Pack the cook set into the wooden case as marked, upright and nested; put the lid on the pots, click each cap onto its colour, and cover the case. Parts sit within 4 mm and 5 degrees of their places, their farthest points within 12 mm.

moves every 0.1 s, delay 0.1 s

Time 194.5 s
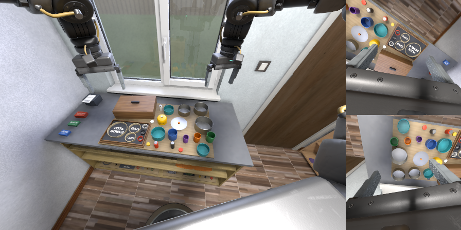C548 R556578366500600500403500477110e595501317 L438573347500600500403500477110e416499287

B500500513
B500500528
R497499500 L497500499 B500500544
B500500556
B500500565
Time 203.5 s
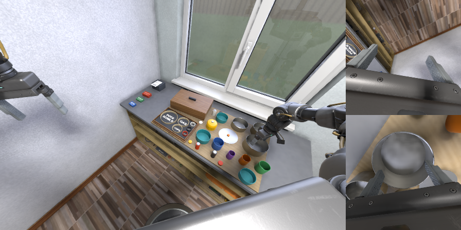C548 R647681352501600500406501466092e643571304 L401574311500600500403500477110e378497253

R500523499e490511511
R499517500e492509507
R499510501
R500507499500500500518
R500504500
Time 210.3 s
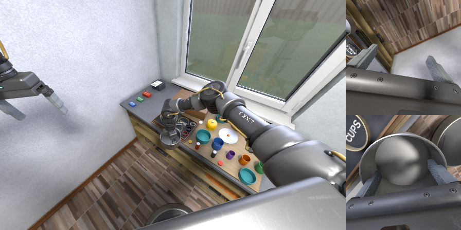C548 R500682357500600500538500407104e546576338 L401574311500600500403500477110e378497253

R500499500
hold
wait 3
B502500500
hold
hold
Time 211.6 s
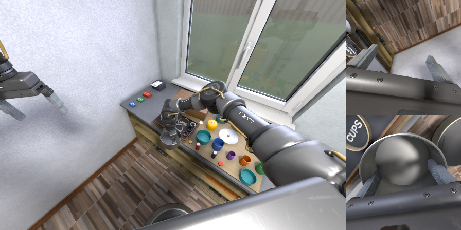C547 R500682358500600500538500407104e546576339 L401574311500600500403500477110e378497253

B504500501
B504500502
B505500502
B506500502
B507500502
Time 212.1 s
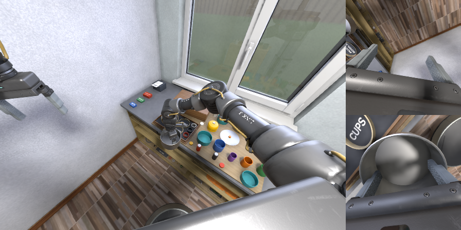C547 R500682357500600500538500407104e546576338 L401574311500600500403500477110e378497253

B507500502
B507500502
B507500502
B508500502
B509500502
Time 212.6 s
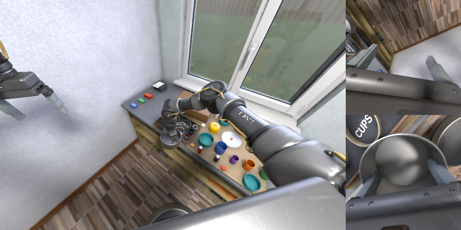C548 R500682357500600500538500407104e546576338 L401574311500600500403500477110e378497253

B510500503
B510500503
B510500503
B510500503
B510500503
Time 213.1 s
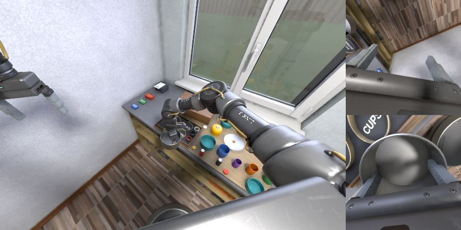C548 R500682357500600500538500407104e546576338 L401574311500600500403500477110e378497253

B511500503
B511500503
B511500503
B511500503
B512500503
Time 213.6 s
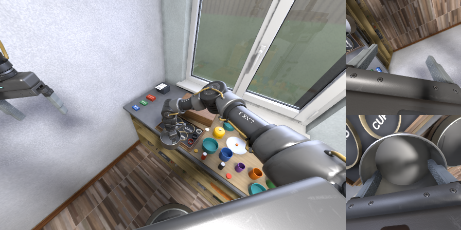C548 R500682357500600500538500407104e546576338 L401574311500600500403500477110e378497252

B512500504
B511500504
B511500503
B511500503
B512500503
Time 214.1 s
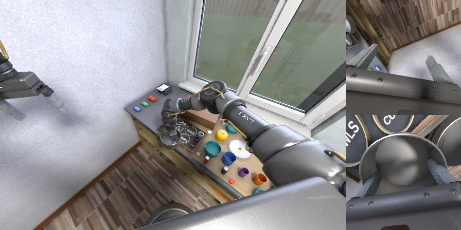C548 R500682357500600500538500407104e546576338 L401574311500600500403500477110e378497253

B512500503
B511500503
B510500503
B510500503
B510500503
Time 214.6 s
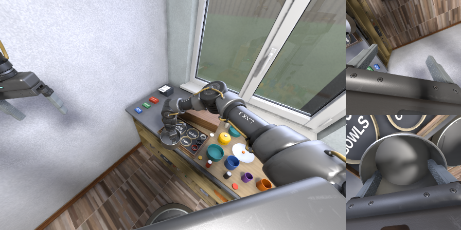C548 R500682357500600500538500407104e546576338 L401574311500600500403500477110e378497252

B510500503
B510500503
B510500503
B509500503
B508500502
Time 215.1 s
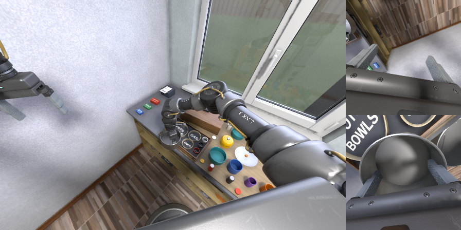C548 R500682357500600500538500407104e546576338 L401574311500600500403500477110e378497253

B508500502
B508500502
B507500502
B506500502
B505500501
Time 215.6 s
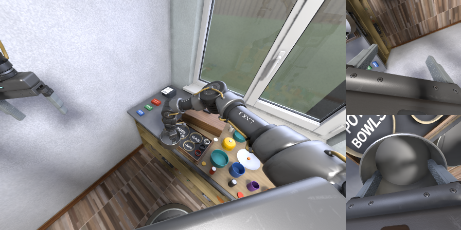C548 R500682357500600500538500407104e546576338 L401574311500600500403500477110e378497253

B505500501
B505500501
B504500501
B503500501
B502500501
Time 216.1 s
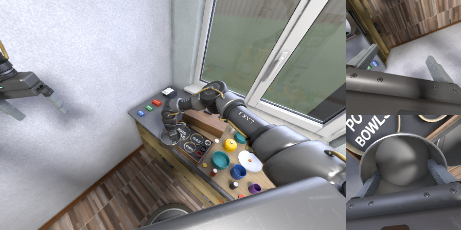C548 R500682357500600500538500407104e546576338 L401574311500600500403500477110e378497253

B502500501
hold
hold
B507500501
B520500505
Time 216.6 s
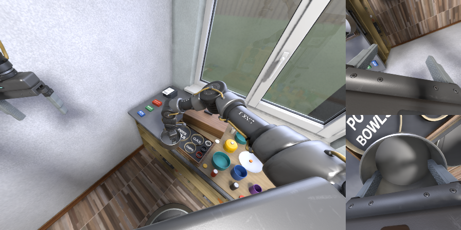C548 R500682357500600500538500407104e546576339 L401574311500600500403500477110e378497253

B535500510
B544501513
B546501513
B539500511
B523500505
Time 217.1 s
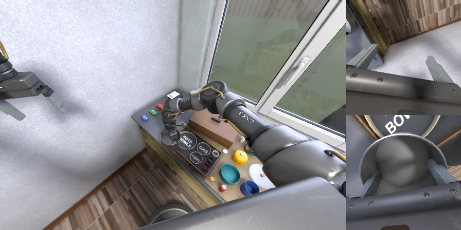C548 R500683356500600499538499407104e547576336 L401574311500600499403500477110e379497251

hold
B499500499
R503495492501500500500 B498500495
B499500491
B500500489
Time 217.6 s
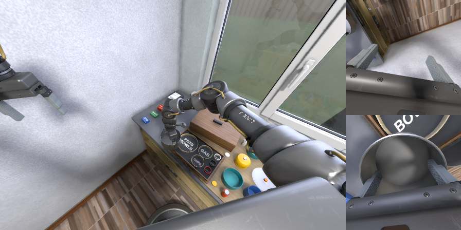C547 R500681358500600500538500407104e545576341 L401573311500600501403500477110e377497253

B500500487
B501500485
B501500484
B500500484
B499500483
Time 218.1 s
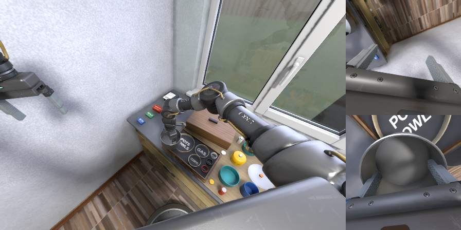C548 R500682357500600500538499407104e545576338 L401574311500600499403500477110e378497252

B499500482
B500500482
B501500483
B501500484
B500500486
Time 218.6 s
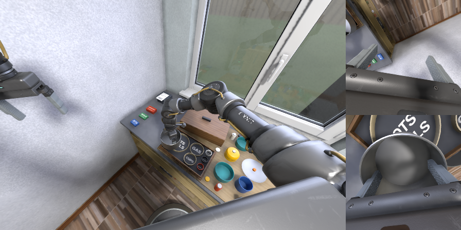C548 R500682357500600500538500407104e545576338 L401574311500600500403500477110e378497252

B499500488
B500500489
B500500491
B500500494
B500500497
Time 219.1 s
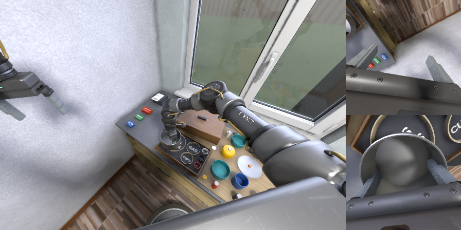C548 R500682357500600500538500407104e545576339 L401574311500600500403500477110e378497253

B500500496
B500500487
B500500479
B500500479
hold
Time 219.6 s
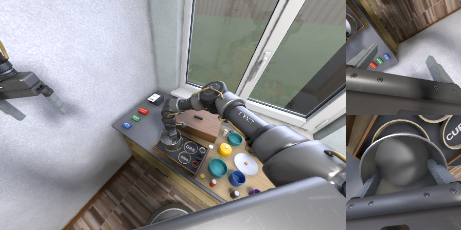C547 R500682358500600500538500407104e545576339 L401574311500600500403500477110e378497252

hold
hold
hold
hold
hold
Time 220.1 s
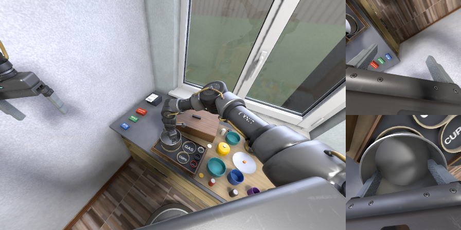C547 R500682358500600500538500407104e546576339 L401574311500600500403500477110e379497254

hold
hold
hold
hold
hold
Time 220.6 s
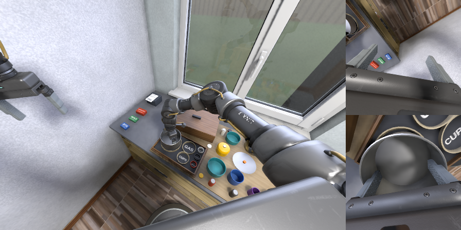C548 R500682357500600500538500407104e546576338 L401574311500600500403500477110e378497253

hold
hold
hold
hold
hold
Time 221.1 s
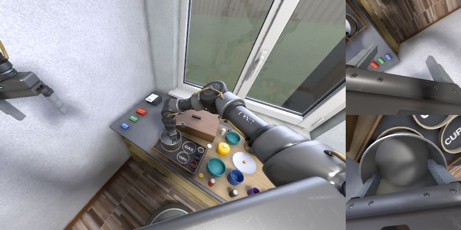C548 R500682357500600500538500407104e545576338 L401574311500600500403500477110e378497253

hold
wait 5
R501501503
R503502505
R502506505
R501509502
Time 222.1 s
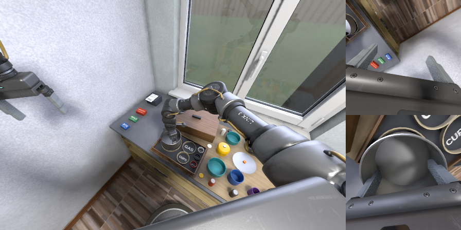C548 R500682359500600500538500407104e545576338 L401574311500600500403500477110e378497253

R500513500
R500514499
R500512499
R500508500
hold
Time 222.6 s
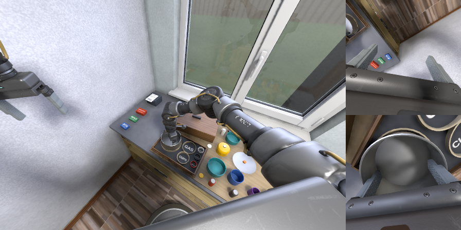C548 R500688359500600500538500407104e544581337 L401574311500600500403500477110e378497253

R500501500
hold
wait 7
R500501500500500500490
hold
hold
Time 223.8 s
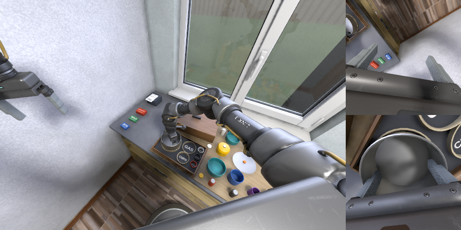C548 R500689359500600500538500407104e544582337 L401574311500600500403500477110e378497253

hold
hold
hold
R500493500
R500485500
R501473500
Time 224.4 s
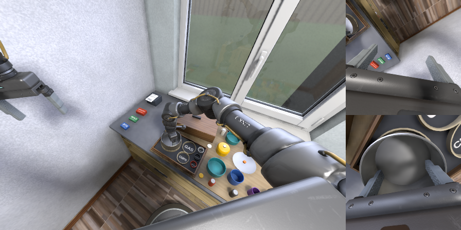C548 R500687359500600500538500407094e544580337 L401574311500600500403500477110e378497253

R502463499
R505451500
R511448499500500500497e522458508
R529463496
R547481493
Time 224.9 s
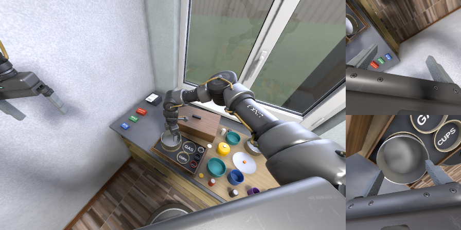C548 R503667359500600501538501407094e551567341 L401574311500600500403500477110e378497253

R559497492
R561502492
R561504492e555495496
R559504492
R559504492
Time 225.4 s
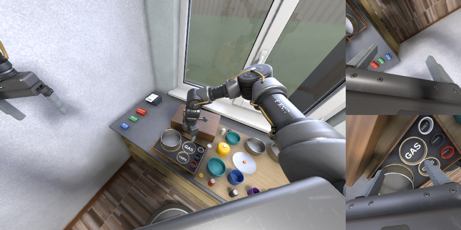C548 R535666355500600501538501407091e583561341 L401573311500600500403500477110e378497253

R560504491
R560504492e557506481
R560504492
R560505492
R560504492
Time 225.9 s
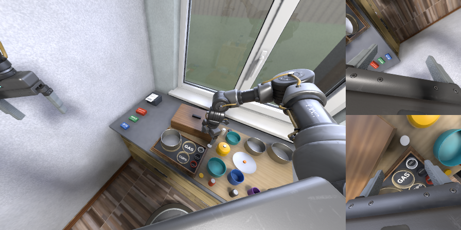C548 R562667351500600500538500407091e605562334 L401573311500600500403500477110e378497253

R558504492e548506469
R559503492
R560504492
R560505492
R560504492
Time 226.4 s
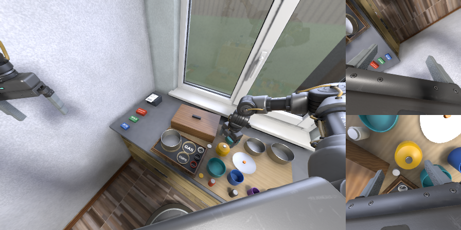C548 R592670348500600500538500407091e629564319 L401574311500600500403500477110e378497253

R560504492
R560504492
R560504491
R559504492
R560504492
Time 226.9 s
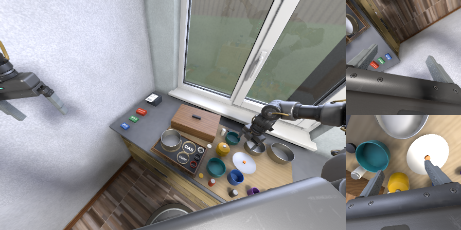C548 R622672344500600500538500407091e644565303 L401574311500600500403500477110e378497253

R560504492
R559503492
R560503492
R560504492
R560505492
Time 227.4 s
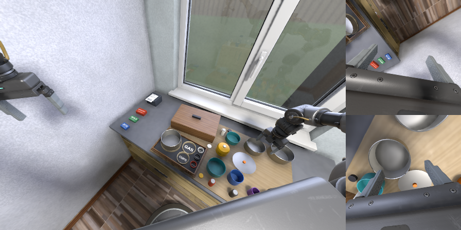C548 R653674340500600500538500407091e650566293 L401574311500600500403500477110e378497253

R559505493
R555506493
R549508494
R537510495
R524510497
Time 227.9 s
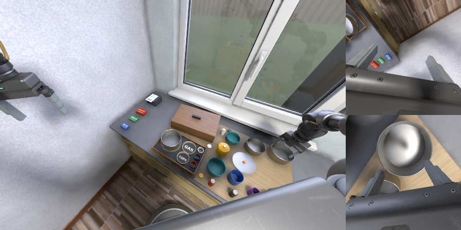C548 R680678337500600500538500407091e649570294 L401574311500600500403500477110e378497253

R511506499
hold
R500500500
hold
hold
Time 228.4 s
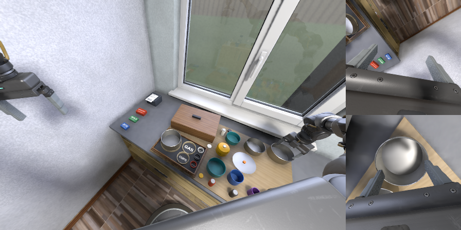C548 R684680336500600500538500407091e647575297 L401574311500600500403500477110e378497253

hold
hold
R499500500
hold
hold
R500500500
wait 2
R499505501
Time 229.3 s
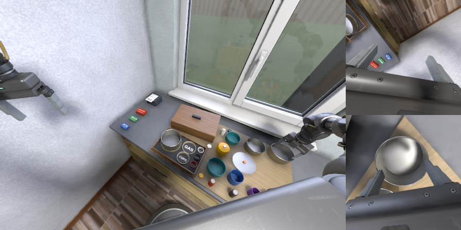C548 R684680337500600500538500407091e647575297 L401574311500600500403500477110e378497253

R498511502
R498518502
R500519501
R500517500
R500512500500500500515
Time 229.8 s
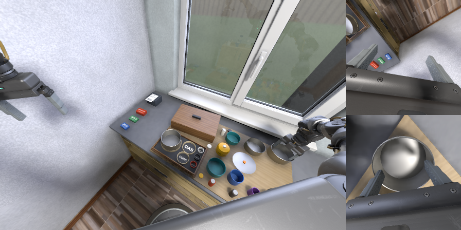C548 R684687337500600500538500407091e644580299 L401574311500600500403500477110e378497253

R500507499
hold
R500502500
hold
hold
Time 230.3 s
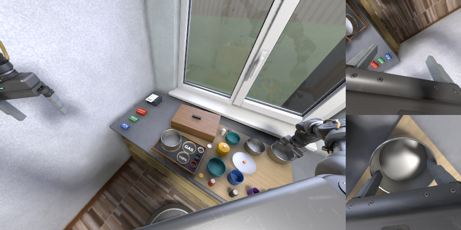C547 R684689337500600500538500407102e643584300 L401574311500600500403500477110e378497253

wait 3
R500496500
R500488500
R499474501
R494463501
R484455503
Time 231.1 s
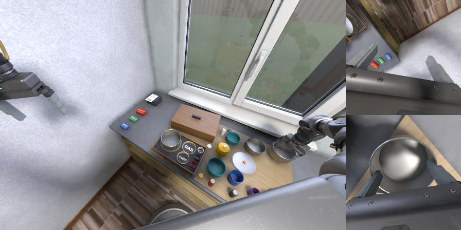C548 R683681337500600500538500407102e646575297 L401574311500600500403500477110e377497253

R473454506
R461462510
R452473512
R446485513
R443493514
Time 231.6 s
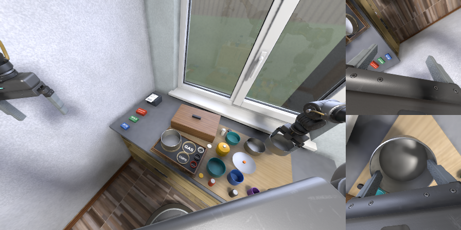C548 R663664342501600500538500407102e652564290 L401574311500600500403500477110e378497253

R443498513
R442499513
R442500511
R442500512
R442499511
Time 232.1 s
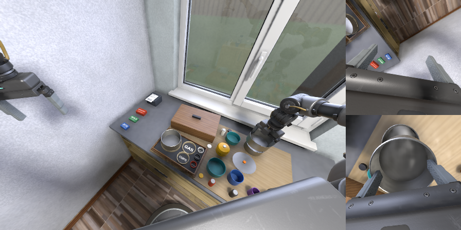C548 R637664347501600500538500407102e649564295 L401574311500600500403500477110e378497253

R443499510
R441499510
R441500510
R441499509
R442499508e473501530
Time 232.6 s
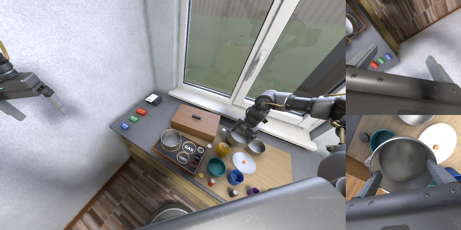C548 R606664353500600500538500407102e638566310 L401574311500600500403500477110e378497253

R441499508e468501533
R443499508e467503530
R442499507e466504528
R442500506e461503529
R442500505
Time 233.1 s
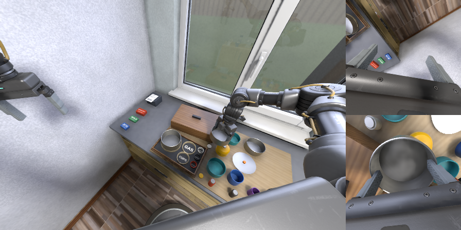C548 R579664356500600500538500407102e624567323 L401574311500600500403500477110e378497253

R441499506
R442499505
R442499504
R442499503
R442500503e451502516
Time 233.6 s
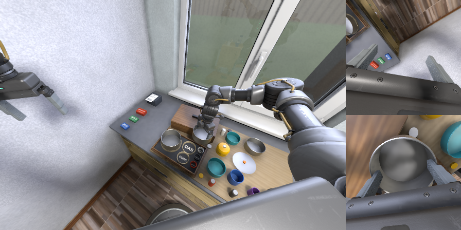C548 R547664358500600500538500407102e597570337 L401574311500600500403500477110e378497253

R442499503e448501514
R441499503e446501511
R440500502
R441502501
R445503500
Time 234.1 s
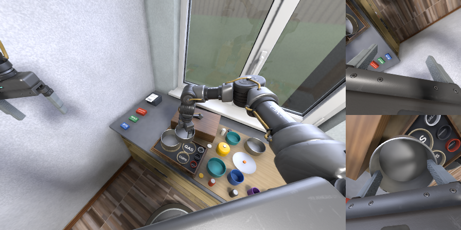C548 R517664359500600500538500407102e570571342 L401574311500600500403500477110e378497253

R451504500
R463506500
R476507500
R489505500
hold
